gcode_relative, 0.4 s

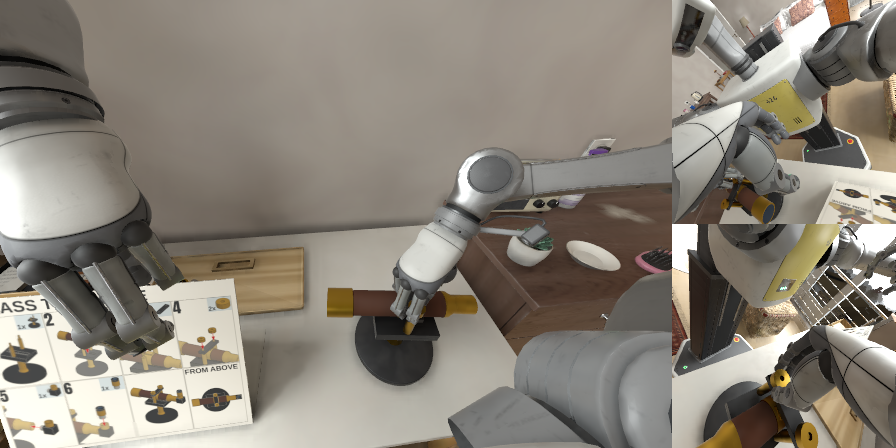R 283 -239 227, 0 -1 -100, -27 96 -1, 21, tips 15 31 134, 26 68 136, 8 67 135, -11 45 61. L 305 96 402, 0 0 -100, 94 35 0, 59, tips 12 -14 134, 26 -89 135, 7 -89 135, -11 -44 72. Base. Head -21 39. Camera 135 -31 586, 72 -28 -63, -36 -93 0

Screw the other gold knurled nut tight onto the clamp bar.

T1 G91 G1 X-0.4 Y-0.2 Z-0.1 A0.4 B-0.2 C-4.3 S5.3
T2 G91 G1 X-0.2 Y-0.2 Z0.1 A0.0 B0.0 C0.0 S59.4
